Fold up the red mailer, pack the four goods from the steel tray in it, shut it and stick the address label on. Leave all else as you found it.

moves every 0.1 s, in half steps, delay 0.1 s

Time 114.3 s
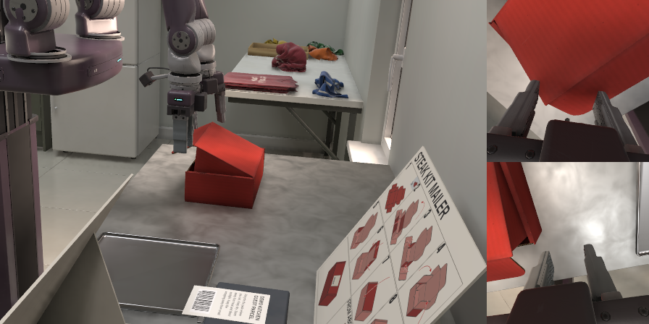C519 R474591548500600500486500401040e450469552 L484595615511599503419511442070e447477629

L510490584494412510460
L511488582494412510500
L510488576494420510500
L505492548497450505500
hold
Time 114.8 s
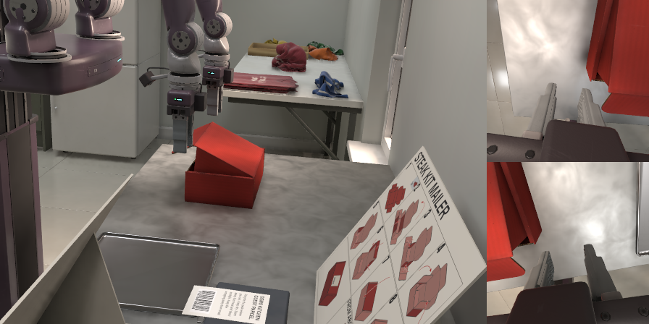C519 R474591548500600500486500401040e450469552 L487593635500600500483500402030e452475643

hold
L498498499500500500500
hold
hold
R541502509500466500460 L491472490503528497540
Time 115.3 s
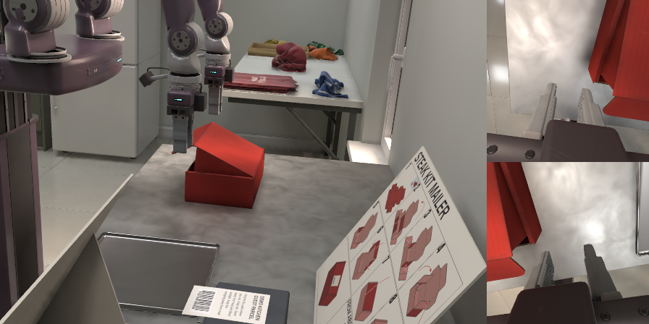C519 R474591548500600500486500401040e450469552 L487593636500600500486500401030e453475644

R583508513500434500500 L486448475505558495540
R598510516500422500500 L486448458504568493540
R600510515500422500500 L489458447504568493531
R600510515500422498500 L491472438507568494500
R599510518500420498500 L494484433507568494500
